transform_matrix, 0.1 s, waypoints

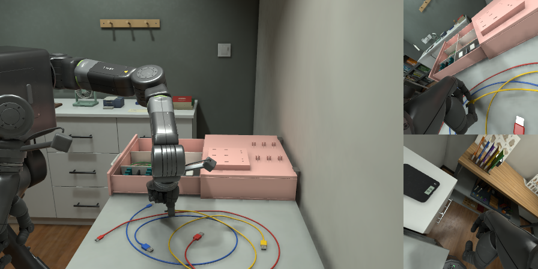R 399 -301 966, -4 25 -97, 17 -95 -26, 11, tips 17 29 107, 18 65 108, 6 44 74, -10 40 66, -21 39 60. L 469 98 838, -1 0 -100, 59 -81 0, 1, tips 18 -35 106, 18 -57 108, 6 -45 62, -10 -42 56, -22 -42 51. Base. Camera 863 -627 1324, -37 88 -31, 92 38 0
right matrix: 0.985 0.169 -0.043 0.399 0.174 -0.952 0.253 -0.301 0.001 -0.257 -0.966 0.966; gripper: 0.011; thumb: 0.017 0.029 0.107; index: 0.018 0.065 0.108; middle: 0.006 0.044 0.074; ring: -0.010 0.040 0.066; little: -0.021 0.039 0.060
left matrix: 0.807 0.591 -0.006 0.469 0.591 -0.807 0.001 0.098 -0.004 -0.004 -1.000 0.838; gripper: 0.001; thumb: 0.018 -0.035 0.106; index: 0.018 -0.057 0.108; middle: 0.006 -0.045 0.062; ring: -0.010 -0.042 0.056; little: -0.022 -0.042 0.051
base: 0.000 0.000 0.000

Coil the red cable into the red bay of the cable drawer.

right matrix: 0.985 0.169 -0.044 0.399 0.174 -0.952 0.253 -0.301 0.001 -0.257 -0.967 0.966; thumb: 0.017 0.028 0.107; little: -0.021 0.039 0.058
left matrix: 0.805 0.593 -0.007 0.464 0.594 -0.805 0.007 0.096 -0.002 -0.010 -1.000 0.794; gripper: 0.000; thumb: 0.019 -0.045 0.101; index: 0.020 -0.046 0.102; middle: 0.006 -0.044 0.063; ring: -0.010 -0.041 0.057; little: -0.021 -0.041 0.052
